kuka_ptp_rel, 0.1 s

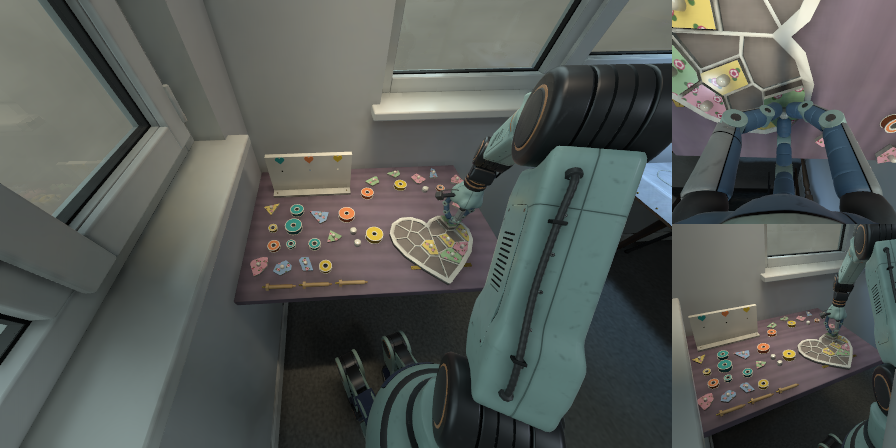R joints 43 29 97 11 46 -5, 360 -352 44, 0 0 -100, 71 -70 0, 7, tips 0 -11 146, 10 6 146, -11 6 146. Torso joints 150. Base. Camera 53 184 632, 57 -21 -79, -35 -94 0

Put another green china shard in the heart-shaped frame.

PTP_REL {A1 -0.08, A2 0.25, A3 -0.04, A4 -0.15, A5 -0.01, A6 -0.10}
GRIP(0.0)
